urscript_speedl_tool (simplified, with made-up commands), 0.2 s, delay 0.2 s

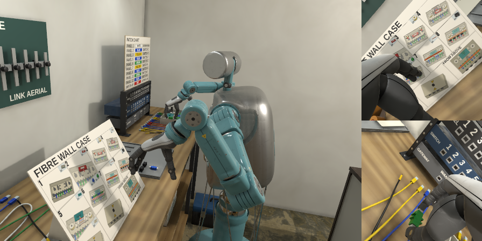R -25 474 1558, 0 100 1, -100 0 -2, 21, tips 15 21 124, 15 71 125, 6 45 63. L -48 375 665, 0 100 0, 98 0 -22, 96, tips 15 12 123, 21 -106 124, 4 -106 125. Base. Camera 574, 2 30 95, 100 -8 0

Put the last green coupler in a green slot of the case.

right: speedl(in_tool([-0.226, -0.045, 0.013, 0.02, 0.00, 0.21]), a=5)
right: rq_move(238)
right: set_thumb([0.000, 0.000, 0.000])
right: set_index([0.000, 0.000, 0.000])
right: set_middle([0.000, 0.000, 0.000])
left: speedl(in_tool([0.000, 0.000, 0.000, 0.00, 0.00, 0.00]), a=5)
left: rq_move(0)
left: set_thumb([0.000, 0.000, 0.000])
left: set_index([0.000, 0.000, 0.000])
left: set_middle([0.000, 0.000, 0.000])
set_base([0.000, 0.000, 0.00])
